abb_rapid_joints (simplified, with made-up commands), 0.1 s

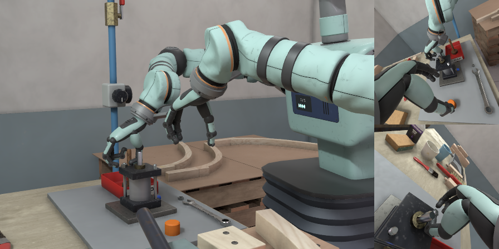R joints 95 43 -83 99 78 -82 105, 563 -40 110, 0 0 -100, 100 8 0, 11, tips 14 23 90, 14 56 92, 5 36 61. L joints 67 69 -42 116 117 -76 37, 457 131 200, -19 -17 -97, -66 75 0, 60, tips 12 -3 104, 20 -76 105, 5 -75 105. Torso joints 221. Base. Camera 705 865 346, -30 -94 -15, -95 31 0
T_ROB_R: MoveAbsJ [94.5,42.8,-83.5,99.0,78.0,-82.5,105.3], v10, fine, tool0;
T_ROB_R: g_MoveTo 11.1;
T_ROB_R: Set_thumb [14.2,22.6,89.9];
T_ROB_R: Set_index [14.3,56.2,91.7];
T_ROB_R: Set_middle [5.3,36.4,60.7];
T_ROB_L: MoveAbsJ [66.8,68.7,-41.7,116.2,117.1,-75.6,37.2], v10, fine, tool0;
T_ROB_L: g_MoveTo 59.9;
T_ROB_L: Set_thumb [12.4,-3.1,104.3];
T_ROB_L: Set_index [19.9,-75.8,105.2];
T_ROB_L: Set_middle [5.2,-75.4,105.3];
Set_torso [221.2];
Set_base [0.0,0.0,0.0];

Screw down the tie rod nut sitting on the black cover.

T_ROB_R: MoveAbsJ [92.1,45.6,-81.0,99.4,77.0,-73.4,87.6], v150, fine, tool0;
T_ROB_R: g_MoveTo 11.5;
T_ROB_R: Set_thumb [14.3,22.7,89.9];
T_ROB_R: Set_index [14.1,56.0,91.4];
T_ROB_R: Set_middle [4.9,36.6,62.0];
T_ROB_L: MoveAbsJ [66.8,68.7,-41.8,116.2,117.1,-75.7,37.2], v10, fine, tool0;
T_ROB_L: Set_thumb [12.5,-2.9,104.1];
T_ROB_L: Set_index [19.8,-75.5,104.9];
T_ROB_L: Set_middle [5.2,-75.6,105.3];
Set_base [0.1,0.0,0.0];
